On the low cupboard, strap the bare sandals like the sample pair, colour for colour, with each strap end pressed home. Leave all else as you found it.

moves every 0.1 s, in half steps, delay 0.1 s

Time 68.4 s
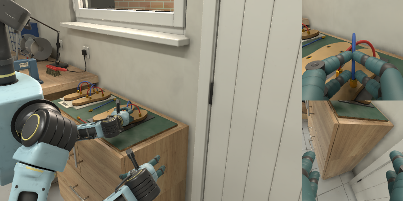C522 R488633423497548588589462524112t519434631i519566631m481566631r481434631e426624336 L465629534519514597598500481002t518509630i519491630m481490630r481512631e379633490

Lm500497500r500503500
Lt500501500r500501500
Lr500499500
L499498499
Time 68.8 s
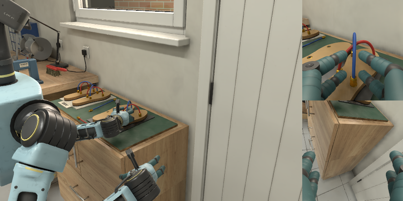C522 R488633423497548588589462524112t519434631i519566631m481566631r481434631e426624336 L465629533519514597598500481016t518517631i519484631m481483631r481518631e379633489

L494492489
L488482474
L477470469499508504500
L466460475498516511500t500498500i500501500m500501501r500498500
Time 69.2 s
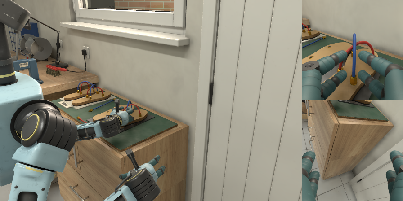C522 R488633423497548588589462524112t519434631i519566631m481566631r481434631e426624336 L464627531519514597598500480017t518517631i519484631m481483631r481517631e379633489

L460460491497526519500t500496498i500506498m500504499r500495498
L458464505494532524500t500499500i500501500m500500501r500499500
L460470515493536526500m500501500e428490548
L460474518493538529500r500501501e427484553
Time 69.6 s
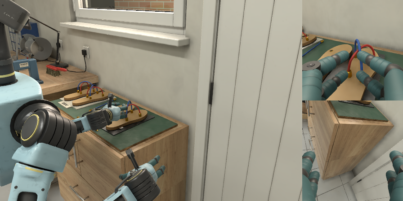C522 R487633423497548588589462524112t519434631i519566631m481566631r481434631e426624336 L458621529532520593593510466012t518515631i519487630m481484631r481514630e371634492

L460476521493540529500e425478554
L462480522493540529500e425472554
L460482524495540527500e424464553
L460484524493538526500e424456553
